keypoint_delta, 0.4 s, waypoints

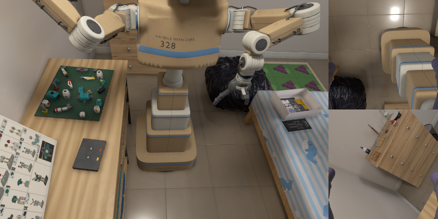R -375 380 921, 29 31 91, 48 77 -42, 126, tips 0 -74 146, 0 74 147. L 355 727 620, 0 100 0, -100 0 -6, 126, tips 0 75 146, 0 -74 147. Base. Camera 1784, 5 79 61, 100 -7 0

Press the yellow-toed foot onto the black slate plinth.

R434639542384675438516508472t500500500i500500500 L499500500501500499501500499 B500500500
